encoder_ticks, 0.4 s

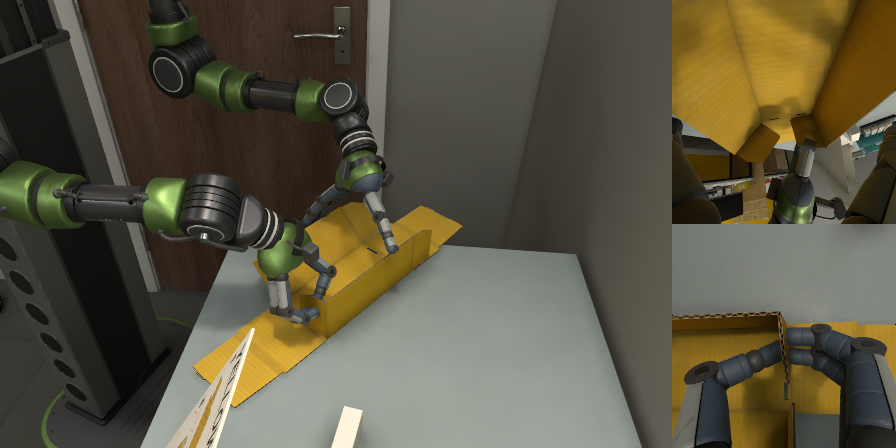R joints -17 -5 97 29 -49 102, 538 -72 865, 48 -9 -87, -27 -96 -5, 0, tips 0 -5 126, 12 9 130, -12 9 132. L joints 0 -1 94 51 -55 149, 522 75 895, 3 -53 -85, 89 -37 26, 126, tips 0 103 127, 12 -104 127, -12 -101 130. Torso joints 719. Base. Camera 818 -578 1476, -35 72 -61, 90 43 -1
1854,1988,3152,2375,1493,3211,0,0,-5,126,12,9,130,-12,9,132,2046,2032,3123,2633,1419,3743,126,0,103,127,12,-104,127,-12,-101,130,719,0,0,2048

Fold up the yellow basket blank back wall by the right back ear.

1858,1990,3138,2390,1497,3200,0,0,10,114,12,-7,121,-12,-8,119,2031,2080,3093,2665,1457,3713,126,0,103,126,12,-102,128,-12,-103,128,718,0,0,2048
